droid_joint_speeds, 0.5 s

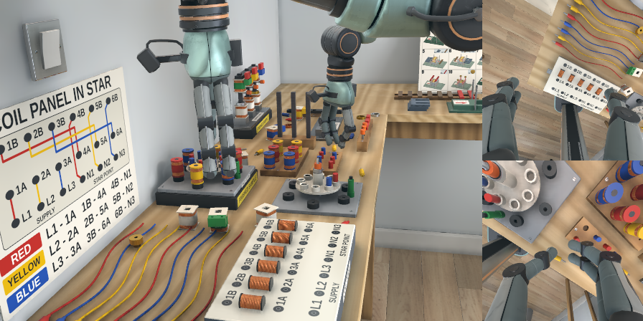R joints -33 46 108 38 -69 85, 268 -424 898, 2 -2 -100, 33 -94 2, 16, tips 0 -17 145, 12 16 147, -12 16 146. L joints 39 -14 69 -11 -109 95, 599 128 1081, 0 0 -100, 0 -100 0, 126, tips 0 75 145, 12 -74 147, -12 -74 147. Torso joints 915. Base. Camera 639 792 1288, -10 -94 -32, -99 13 -5

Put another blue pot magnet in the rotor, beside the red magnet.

[-0.07, 0.25, -0.52, 0.46, 0.43, -0.58, 0.87, 0.000, 0.000, 0.000, 0.000, 0.000, 0.000, 0.000, 0.000, 0.000, 0.00, 0.00, 0.00, 0.00, 0.00, 0.00, 0.00, 0.000, 0.000, 0.000, 0.000, 0.000, 0.000, 0.000, 0.000, 0.000, 0.000, 0.000, 0.000, 0.000]
